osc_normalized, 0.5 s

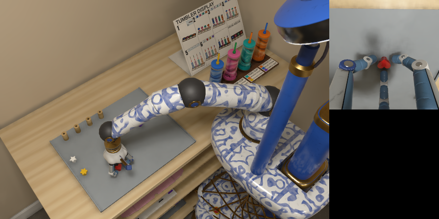R 336 517 887, 0 0 -100, 49 87 0, 37, tips 0 -26 147, 23 13 146, -23 13 146. Base. Camera -294 767 2084, 48 -38 -79, -64 -77 -2

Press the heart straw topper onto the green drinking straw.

[0.000, 0.003, -0.027, 0.000, 0.000, 0.000, 0.61, 0.000, 0.038, -0.007, -0.022, -0.012, 0.000, 0.026, -0.012, 0.000, 0.000, 0.000, 0.000]
